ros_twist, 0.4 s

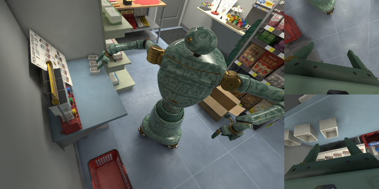R 79 -741 855, 47 -53 -71, 74 67 0, 82. L 295 357 865, 0 -1 -100, -34 94 -1, 110. Base. Camera 865 -56 1680, -61 -18 -77, -40 91 10

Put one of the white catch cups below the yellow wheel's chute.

right_twist: {linear: {x: 0.002, y: 0.000, z: -0.051}, angular: {x: 0.00, y: 0.00, z: 0.00}}
right_gripper: {position: 0.082}
left_twist: {linear: {x: 0.000, y: 0.000, z: 0.000}, angular: {x: 0.00, y: 0.00, z: 0.00}}
left_gripper: {position: 0.110}
cmd_vel: {linear: {x: 0.000, y: 0.000}, angular: {z: 0.000}}
